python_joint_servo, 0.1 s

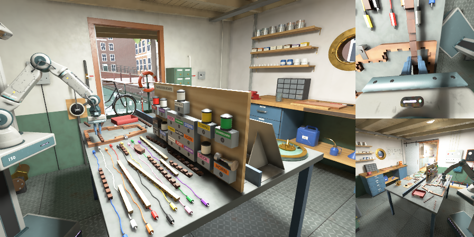R joints -54 35 -20 108 17 41 71, 442 302 944, 0 -1 -100, -72 -69 1, 15. Torso joints 567. Base. Camera 1227 -764 1348, -19 95 -25, 98 20 -2
arm.servo_j([-0.947, 0.603, -0.355, 1.884, 0.296, 0.715, 1.233])
arm.gripper.move(0.015)
torso.move(0.567)
base.move(0.000, 0.000, 0.000)

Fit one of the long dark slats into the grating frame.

arm.servo_j([-1.077, 0.607, -0.352, 1.875, 0.297, 0.719, 1.372])
arm.gripper.move(0.000)
